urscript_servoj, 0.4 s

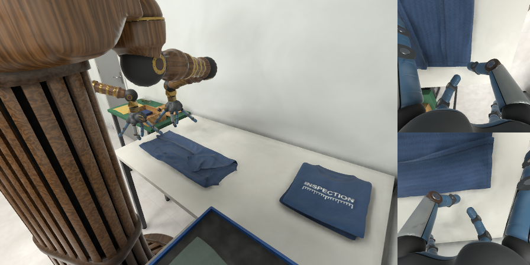R joints 12 79 -107 71 83 -70 51, 749 31 96, 3 0 -100, 98 19 3, 30, tips 0 -25 179, 146 0 157, 0 25 178, -146 0 157. L joints 51 80 -118 113 70 -69 84, 558 213 79, -2 -1 -100, -96 -26 3, 30, tips 0 25 179, 144 0 159, 0 -25 179, -143 0 160. Torso joints 440. Base. Camera -422 -579 694, 83 31 -47, 31 -95 -8
servoj([0.2110, 1.3819, -1.8648, 1.2465, 1.4482, -1.2178, 0.8972]) # right
rq_move(216) # right
set_thumb([0.000, -0.025, 0.179]) # right
set_index([0.146, 0.000, 0.157]) # right
set_middle([0.000, 0.025, 0.178]) # right
set_ring([-0.146, 0.000, 0.157]) # right
servoj([0.8855, 1.4026, -2.0516, 1.9792, 1.2281, -1.2097, 1.4597]) # left
rq_move(216) # left
set_thumb([0.000, 0.025, 0.179]) # left
set_index([0.144, 0.000, 0.159]) # left
set_middle([0.000, -0.025, 0.179]) # left
set_ring([-0.143, 0.000, 0.160]) # left
set_torso([0.440])
set_base([0.000, 0.000, 0.0000])

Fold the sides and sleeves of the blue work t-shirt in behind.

servoj([0.0855, 1.3463, -1.8323, 1.0554, 1.4913, -1.2412, 0.6030]) # right
set_index([0.146, 0.000, 0.158]) # right
set_ring([-0.146, 0.000, 0.158]) # right
servoj([0.9009, 1.3737, -2.0411, 1.9671, 1.2213, -1.2258, 1.6215]) # left
set_index([0.147, 0.000, 0.157]) # left
set_ring([-0.147, 0.000, 0.156]) # left
set_base([0.000, 0.000, 0.0003])
